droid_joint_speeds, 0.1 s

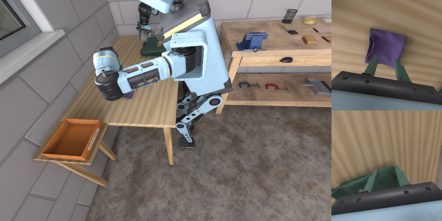R joints 147 72 -115 135 -93 80 -28, 408 -306 991, 26 0 -97, 97 0 26, 44. L joints 112 35 -91 105 -94 79 70, 494 112 908, 5 -14 -99, 0 -99 14, 44. Torso joints 414. Base. Camera 49 820 1481, 14 -62 -77, -99 -12 -8

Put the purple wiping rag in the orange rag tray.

[0.00, -0.01, 0.00, 0.01, 0.00, 0.00, 0.02, 0.60, 0.00, -0.40, -0.10, -0.18, -0.10, 0.14, 0.23, 0.60, 0.000, 0.000, 0.000, 0.00]
